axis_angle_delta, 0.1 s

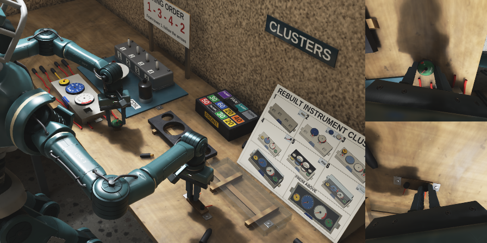R 314 -541 29, 1 0 -100, -17 99 0, 12. L 406 -92 32, -1 0 -100, -84 55 1, 42. Base. Camera -430 -1146 1049, 60 52 -61, 66 -75 0

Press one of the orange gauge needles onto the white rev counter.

right position: 0.0 0.1 1.5; rotation: 0.28 -0.81 0.52 0.1; gripper: 0.0
left position: 0.0 0.0 1.6; gripper: 3.1
base: 0.0 0.0 0.0
